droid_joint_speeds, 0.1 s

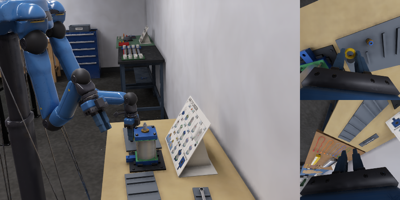R joints 40 4 140 0 -113 -1, 382 -469 332, 39 -33 -86, 64 77 -1, 19. L joints -29 17 76 0 -93 3, 481 -11 70, 0 0 -100, 44 90 0, 31. Torso joints 845. Base. Camera 504 -1656 843, 5 95 -32, 100 -6 -3

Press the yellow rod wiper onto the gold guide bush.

[0.00, 0.00, 0.01, 0.00, 0.00, 0.00, 0.80, 0.00, 0.41, -0.05, 0.00, -0.36, 0.00, 0.84, 0.000, 0.000, 0.000, 0.00]
